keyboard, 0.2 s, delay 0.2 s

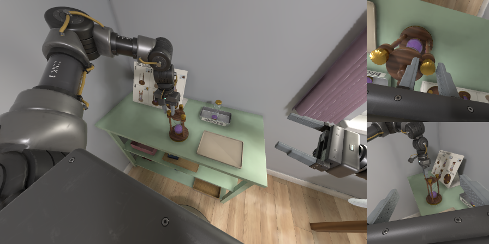R 285 266 201, -76 7 65, 64 -8 76, 110. L -75 445 460, 0 100 0, -94 0 35, 32. Camera 1450, 0 75 66, 100 0 0

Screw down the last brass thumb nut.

L> e6 x11
